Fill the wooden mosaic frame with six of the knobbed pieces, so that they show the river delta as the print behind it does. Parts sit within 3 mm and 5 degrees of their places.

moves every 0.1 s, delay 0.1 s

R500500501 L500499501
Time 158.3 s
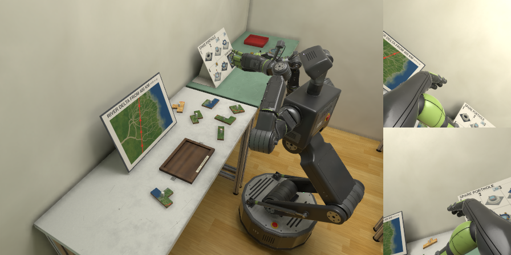C540 R600685612417530454445457571096t515488623i521606624m504606625r487607622l472604602e675754632 L564634538495515599600506504096t515512623i521394624m504394625r487393622l472396602e569673434

R500498501 L500497501
R500492501e500493500 L501492501e500493500
R501485501e501485499 L501486501e500485500
R501479501e501479500 L500479501e500479500
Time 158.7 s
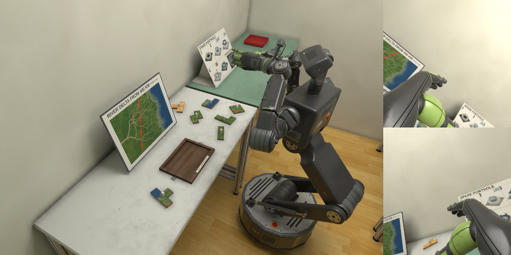C540 R600683612417530454445457571096t515488623i521606624m504606625r487607622l472604602e675752632 L564632537495515599600506504096t515512623i521394624m504394625r487393622l472396602e570672434

R500475501e498475503 L500474501e502476500
R500473501e496473504 L500473501e503475500
R500476501e498476502 L501475501e501477500
R500479501e500480500 L501479501e499479500
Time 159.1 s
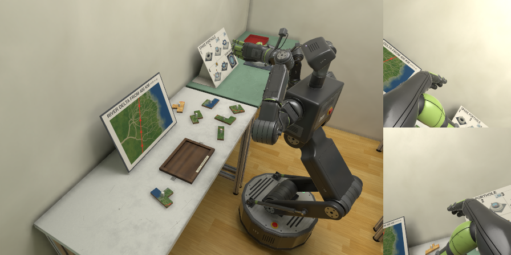C540 R600672612417530454445457571096t515488623i521606624m504606625r487607622l472604602e674742633 L564621537495515599600506504096t515512623i521394624m504394625r487393622l472396602e570662434

R500480501e501480499 L500480501e499480500
R501478501e500479500 L500478501e500479500
R501479500e500479500 L500478501e500479500
R501479500e500480500 L501479501e500479500
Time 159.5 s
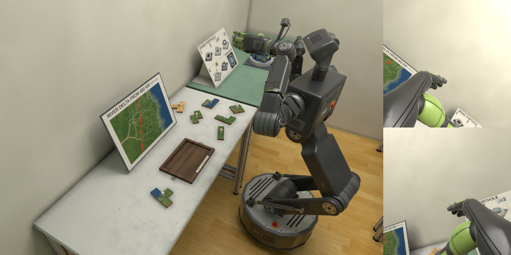C540 R600663612417530454445457571096t515488623i521606624m504606625r487607622l472604602e674733633 L563612538495515599600506504096t515512623i521394624m504394625r487393622l472396602e570653434

R500479501e500480499 L501479501e500479500
R500478501e500479499 L501478501e500479500
R500481501e502482498 L501481501e498481500
R501488500e505488495 L501487501e496486500
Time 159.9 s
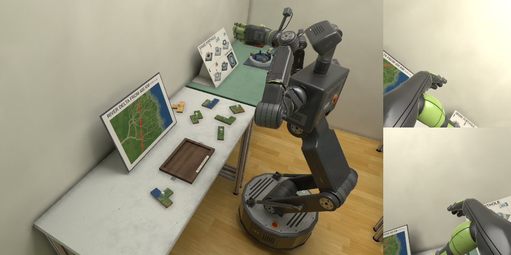C540 R600654612417530454445457571096t515488623i521606624m504606625r487607622l472604602e674724633 L564603538495515599600506504096t515512623i521394624m504394625r487393622l472396602e570643434

R501495500
L501498500
L501499500
hold
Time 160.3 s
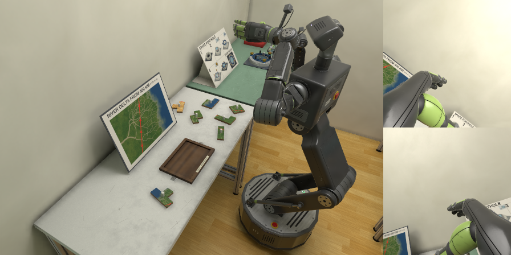C540 R600653612417530454445457571096t515488623i521606624m504606625r487607622l472604602e675721632 L564601538495515599600506504096t515512623i521394624m504394625r487393622l472396602e569640434

hold
R501499501
B494505497
B484513492
B473522487
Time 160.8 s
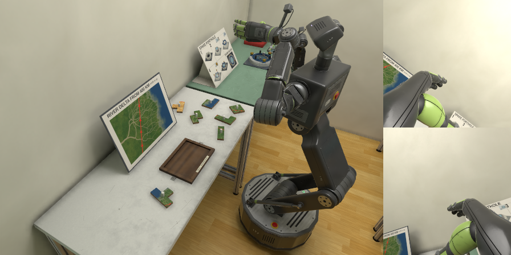C540 R600653612417530454445457572096t515488623i521606624m504606625r487607622l472604602e675721631 L564601538495515599600506504096t515512623i521394624m504394625r487393622l472396602e569640433

B463529483
B456535480
B454538478
B454539478
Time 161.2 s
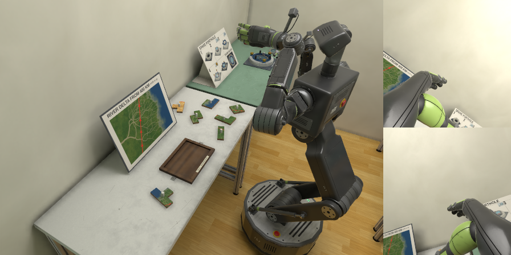C540 R607652595414530458448457574096t515488623i521606624m504606625r487607622l472604602e682720612 L567601523500515599600506499096t515512623i521394624m504394625r487393622l472396602e567641419

B457536479
B462530482
B470524486
B481515491
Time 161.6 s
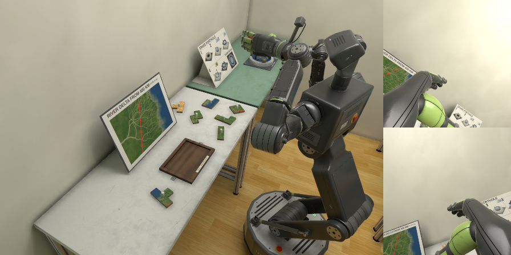C540 R612652573412530463453457577096t515488623i521606624m504606625r487607622l472604602e689721586 L568601503506515599600506493096t515512623i521394624m504394625r487393622l472396602e562640401

B492507496
hold
hold
hold
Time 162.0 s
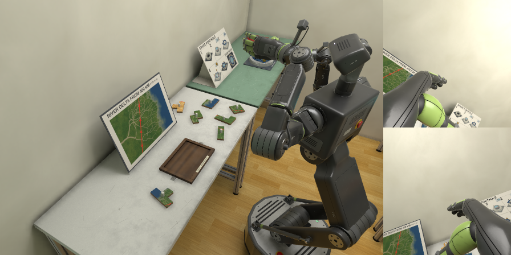C540 R614652568411530465455457578096t515488623i521606624m504606625r487607622l472604602e691721578 L568601499508515599599506491096t515512623i521394624m504394625r487393622l472396602e561639396

hold
hold
hold
hold
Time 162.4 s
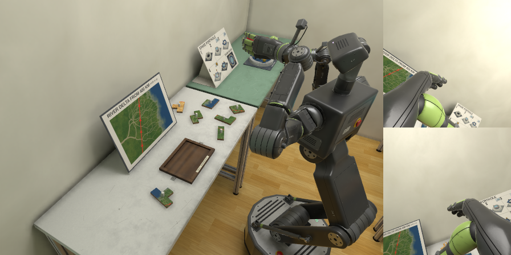C540 R614652568411530465454457578096t515488623i521606624m504606625r487607622l472604602e691721579 L568601499508515599599506491096t515512623i521394624m504394625r487393622l472396602e560640396

hold
hold
Li499500500m500507500r500502500
Li497500500m500533494r500520501l501508504
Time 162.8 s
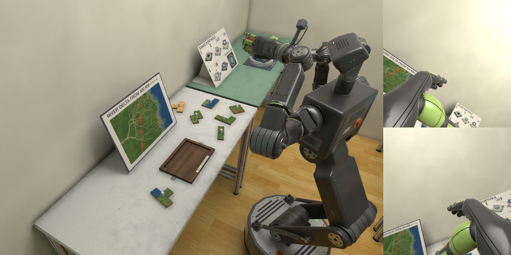C540 R614652568411530465454457578096t515488623i521606624m504606625r487607622l472604602e691721579 L568601499508515599599506491096t515512623i521394624m504394625r487393622l472396602e560640396

Li495500500m501556473r501552487l503537506
Li495500500m502552456r502563458l507561486
Lm502529460r502544447l507555457
Lm501509477r502516459l505528452
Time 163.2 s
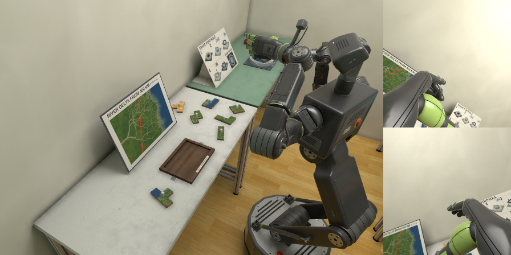C540 R614652568411530465454457578096t515488623i521606624m504606625r487607622l472604602e691721579 L568601499508515599599506491075t515512623i517395624m505448601r488444608l474433608e560640396

Lm501503492r501502485l501504471
Lm500501494l500499491
Lm500500496r500500498l500500498
L501499501501501499500t500492502i500514502r500499497l500500498
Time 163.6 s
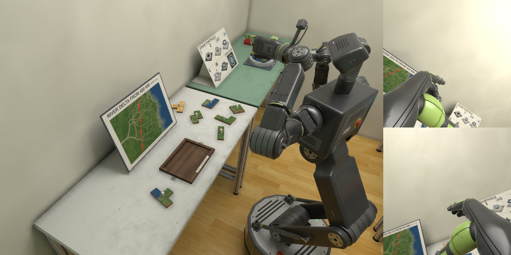C540 R614652568411530465454457578096t515488623i521606624m504606625r487607622l472604602e691721579 L568601499508515599599506491071t515512623i515395624m506457577r490461570l479461561e560640396

L501499502502503496500t500488502i500517502r500499497
L501498504504505493500t500488501i500515501
L501497505505506491500t500489500i500511500
L501497506506507490500t500491500i500511500
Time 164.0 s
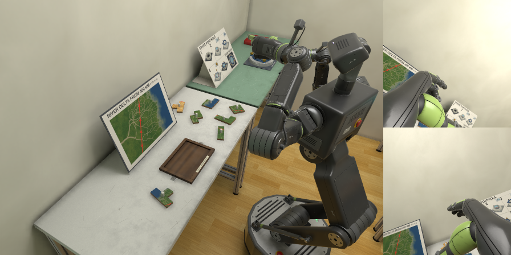C540 R614652568411530465454457578096t515488623i521606624m504606625r487607622l472604602e691721579 L568601500512511599599501487053t515502625i515410626m506457574r490460567l479461559e559641396

L501497506507508488500t500489500i500511500
L502496506508509487500t500489500i500511500
L502496505508509486500t500491500i500511500
L501495505507509486500t500491500i500506500
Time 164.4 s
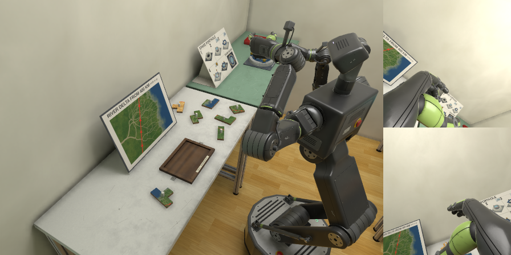C540 R614652568411530465454457578096t515488623i521606624m504606625r487607622l472604602e691721579 L569599502525498597596486475034t515489625i515423626m506457574r490460566l479461559e555645398

L500495505507509486500t500491500i500505500
L500495504508509487500t500490500
L500494503508509487500t500495499i500509498m500500499r500500499
L500494503507509486500t500499500i500501500m500499500
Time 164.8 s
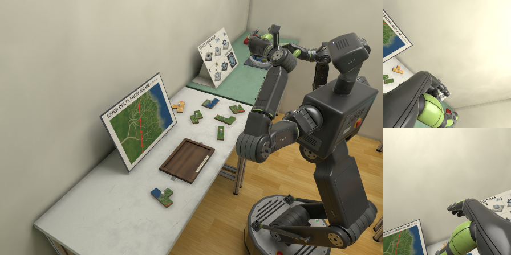C540 R614652568411530465454457578096t515488623i521606624m504606625r487607622l472604602e691721579 L569597504535481592587470460020t515479625i515431626m506457574r490460566l479461559e551649400

L500494502507509486500t500498500
L499494502507509486500m500500501
L499494502506508488500t500498500
L499494501505507489500
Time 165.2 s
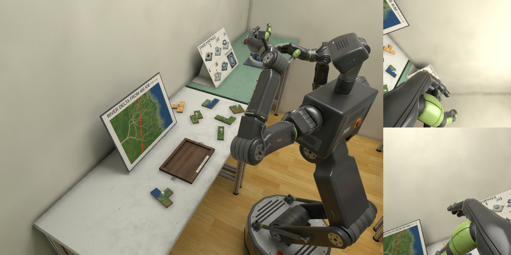C540 R614652568411530465454457578096t515488623i521606624m504606625r487607622l472604602e691721579 L569594505541463583573459446016t515475625i515432626m506456574r490460566l479461559e548654402

L499495501504506490500
L500496501504504492500
L501497500502502496500
hold
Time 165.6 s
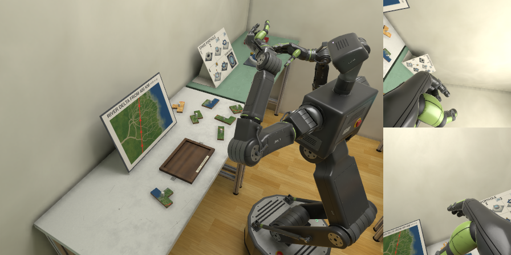C540 R614652568411530465454457578096t515488623i521606624m504606625r487607622l472604602e691721579 L568591505542451577561453437015t515475625i515432626m506457575r490460566l479461559e547657403

hold
hold
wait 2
L503499501
hold
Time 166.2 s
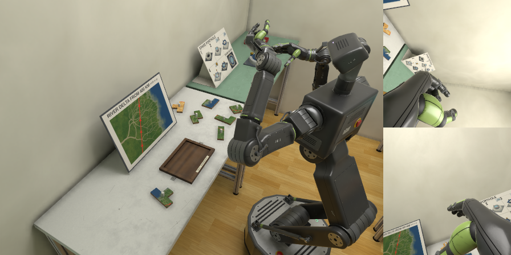C540 R614652568411530465454457578096t515488623i521606624m504606625r487607622l472604602e691721579 L568591505542451577561452436015t515475625i515432626m506457575r490460566l479461559e547657403

hold
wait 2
L501498500501501499500
L502498499501503496500
L502497499502505492500
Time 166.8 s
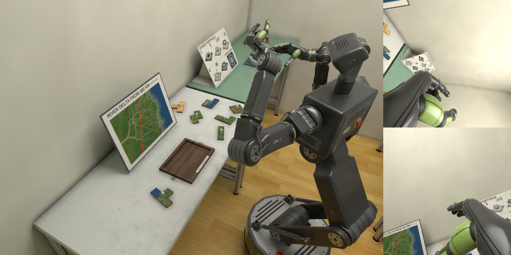C540 R614652568411530465454457578096t515488623i521606624m504606625r487607622l472604602e691721579 L568591505542451576560452436015t515475625i515432626m506457575r490460566l479461559e547657403

L501496498503508487500
L500495497504510483500
L500494496505513479500
L499493496506515475500
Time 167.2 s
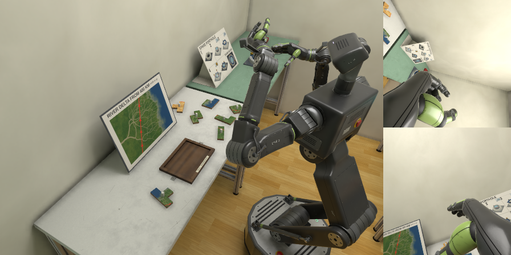C540 R614652568411530465454457578096t515488623i521606624m504606625r487607622l472604602e691721579 L568589504540440569543446428015t515475625i515432626m506457575r490460566l479461559e546659404

L497492495506518470500
L494490493507521466500
Re500500500 L490488492507524463500e492520511
L486488492507527460500
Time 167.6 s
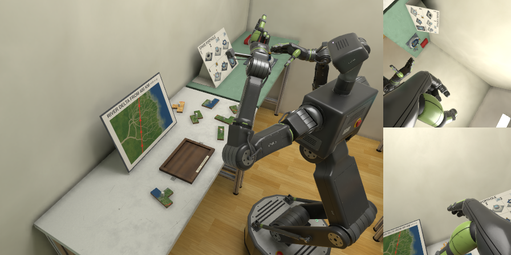C540 R614652568411530465454457578096t515488623i521606624m504606625r487607622l472604602e691721579 L566586501525420554498444417015t515475625i515432626m506457575r490460566l479461559e543666407

L483489492507529456500
L476491494507532453500
L471493496507535450500
L466497500507539447500
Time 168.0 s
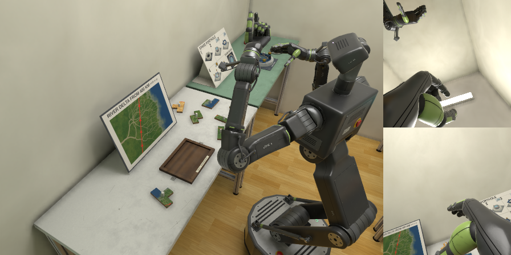C540 R614652568411530465454457578096t515488623i521606624m504606625r487607622l472604602e691721579 L556581497488410542435475428015t515475625i515432626m506457575r490460566l479461559e540675412

L462502506506541445500
L460508514506544443500
L460514523505546442500
L462522534504548440500e494522535
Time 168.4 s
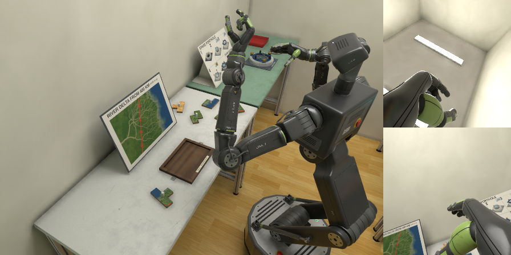C540 R614652568411530465454457578096t515488623i521606624m504606625r487607622l472604602e691721579 L538583501449434555415548479015t515475625i515432626m506457575r490460566l479461559e536685424

L468529544503548439500e496518535
L478535553501548438500
L489540561499548438500
L500542564496544442500
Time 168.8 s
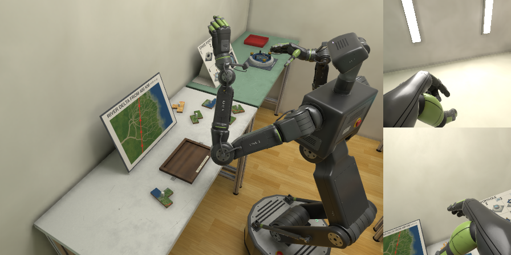C540 R613652568411530465454457578096t515488623i521606624m504606625r487607622l472604602e691721579 L523597521462477589491597521015t515475625i515432626m506457575r490460566l479461559e534694439

L509539560492537449500e501508539
L513532549488530461500e501503533
L513524537487524474500e502502530
L514521532485521483500e503500529
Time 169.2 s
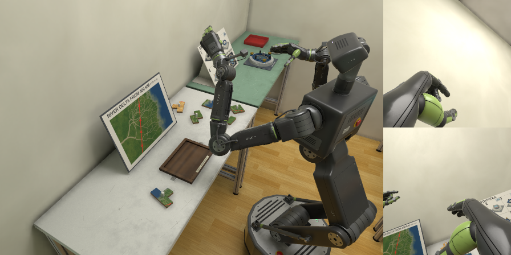C540 R614653569411530465454457578096t515488623i521606624m504606625r487607622l472604602e691721579 L527615547509500600566574494015t515475625i515432626m506457575r490460566l479461559e534698456

L526537544477521484500e503496530
L540559555470518480500e502493526
L544573554467510478500e501493519
L540577543467502479500e501493516
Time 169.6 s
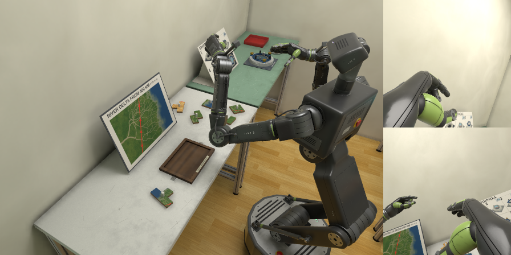C540 R614652568411530465454457578096t515488623i521606624m504606625r487607622l472604602e691721579 L539633565541523588576544453015t515475625i515432626m506457575r490460566l479461559e536697469

L535577531468496482500e502493516
L530574521470491485500e502493515
L525572513472488488500e501491513
L519569505474486491500e501491512
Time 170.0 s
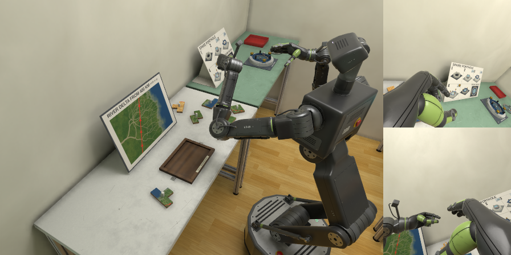C540 R614652568411530465454457578096t515488623i521606624m504606625r487607622l472604602e691720579 L555668580549548573584496446015t515475625i516432626m506457575r490460566l479461559e537695475

L515563498476484494500e502493512
L510559493478482497500e503494513
L506553488481481499500e502494511
L502547485484481502500e502494510
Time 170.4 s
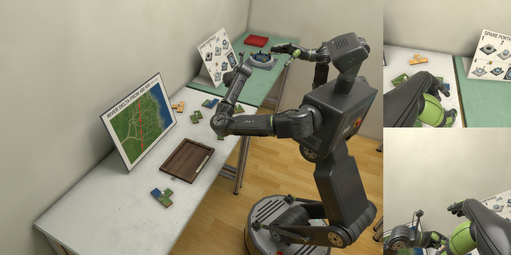C540 R614652569411530465454457578096t515488623i521606624m504606625r487607622l472604602e691720579 L561697580538568563592473473015t515475625i516432626m506457575r490460566l479461559e537692480

L499541483486481504500e502494510
L496535481488482506500e502494509
L494529481490483507500e502495508
L493523481493484507500e502495507
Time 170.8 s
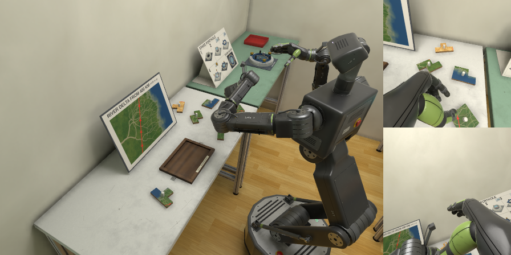C540 R614652569411530465454457578096t515488623i521606624m504606625r487607622l472604602e691721579 L560716572518581555597475506015t515475625i515432626m506457575r490460566l479461559e538689484

L492519482494486508500e502497506
L492516483495488508500e502496506
L493511485497489508500e501495505
L493508486498490507500e501497504
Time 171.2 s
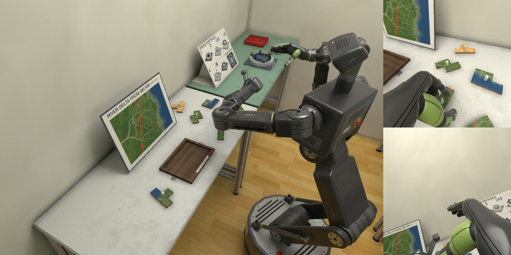C540 R614652569411530465454457578096t515488623i521606624m504606625r487607622l472604602e691721579 L555725565497587549595488528015t515475625i516432626m506457575r490460566l479461559e539688486

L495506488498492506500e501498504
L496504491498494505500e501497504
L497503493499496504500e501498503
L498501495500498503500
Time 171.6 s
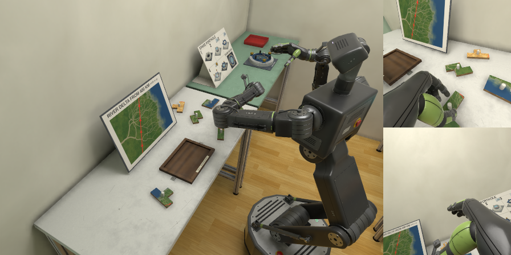C540 R614652569411530465454457578096t515488623i521606624m504606625r487607622l472604602e691721579 L552729560483587546592497540015t515475625i515432626m506457575r490460566l479461559e539686488

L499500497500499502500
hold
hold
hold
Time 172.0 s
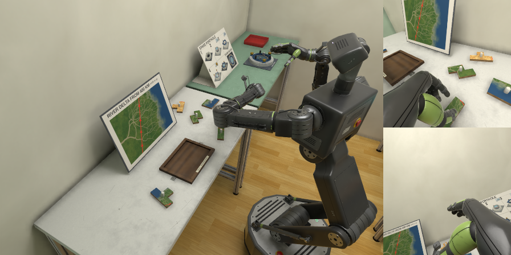C540 R614652569411530465454457578096t515488623i521606624m504606625r487607622l472604602e691721579 L551729559479586546591500542015t515475625i515432626m506457575r490460566l479461559e539686488

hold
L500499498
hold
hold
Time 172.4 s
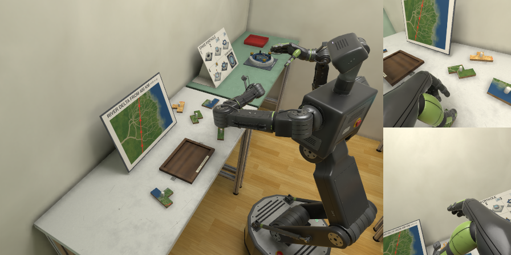C540 R614652569411530465454457578096t515488623i521606624m504606625r487607622l472604602e691721579 L551729558479587545591500542015t515475625i515432626m506457575r490460566l479461559e539686488

L500499499
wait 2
B500502501
B500507505
B500515511
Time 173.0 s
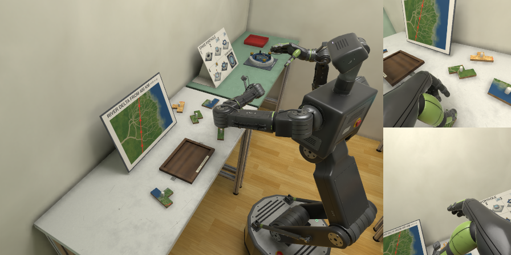C540 R614652568411530464454457578096t515488623i521606624m504606625r487607622l472604602e690721579 L551729558479587545591501542015t515475625i515432626m506457575r490460566l479461559e539686487

B501524517
B501532522
B500540527
B500546532
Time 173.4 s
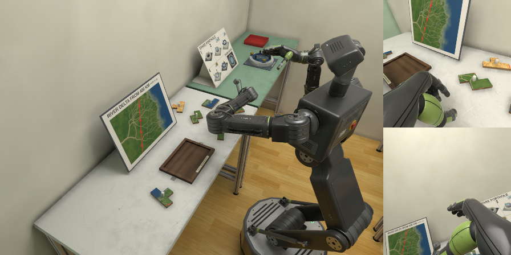C540 R599653559414530460450457575096t515488623i521606624m504606625r487607622l472604602e678720575 L537729545476587544588501547015t515475625i515432626m506457575r490460566l479461559e531686476

B500552536
B500556540
B500561543
B499564545
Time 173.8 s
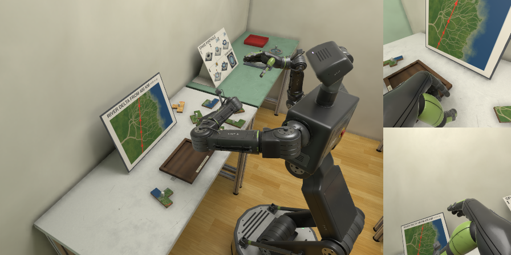C540 R573652538419530450442457569096t515488623i521606624m504606625r487607622l472604602e651720563 L513729517471587541583500556015t515475625i515432626m506457575r490460566l479461559e515686449

B499567546
B499568547
B499569548
B499568547
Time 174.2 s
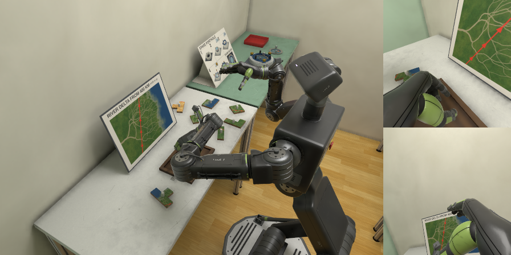C540 R543652507426530439433457560096t515488623i521606624m504606625r487607622l472604602e617720543 L486729478466587537574500567015t515475625i516432626m506457575r490460566l479461559e498686412

B500566546
B500563544
B500559541
B500554538
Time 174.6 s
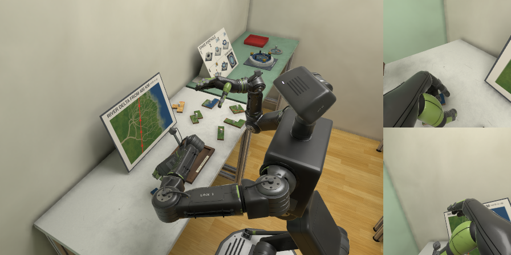C540 R518652473435530430425457551096t515488623i521606624m504606625r487607622l472604602e587721519 L466729437461587532564500577015t515475625i515432626m506457575r490460566l479461559e487686373

B500549534
B500542530
B500536525
B500528520
